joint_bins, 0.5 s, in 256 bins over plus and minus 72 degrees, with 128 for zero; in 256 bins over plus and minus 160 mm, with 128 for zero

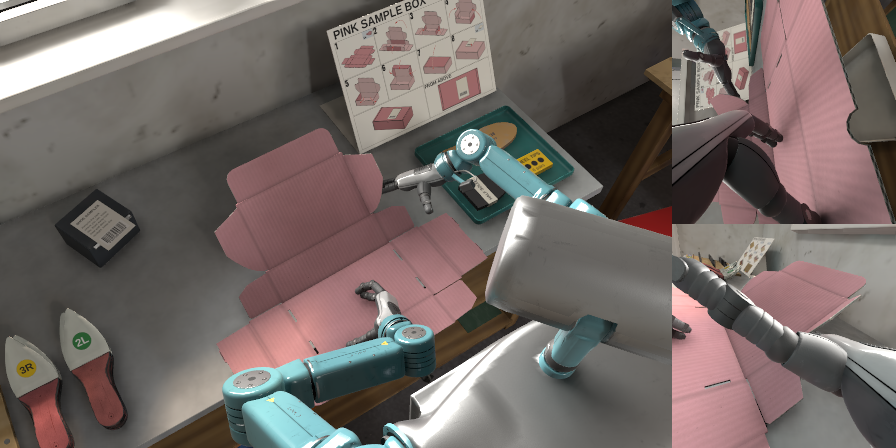R joints 50 24 -29 52 83 -70 -38, 573 -185 807, -25 39 -89, 74 67 8, 96, tips 122 1 31, 24 141 99, 4 153 102. L joints 59 15 -103 109 -7 -92 44, 421 26 794, 48 47 -74, -71 71 -1, 96, tips 15 10 123, 19 -105 124, 4 -106 125. Torso joints 294. Base. Camera -29 344 1931, 49 -29 -82, -51 -86 0

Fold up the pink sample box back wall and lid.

131 134 123 138 133 101 118 255 128 128 128 130 134 120 128 128 128 128 128 128 128 128 128 128 255 128 128 128 131 127 127 128 128 128 128 128 128 128
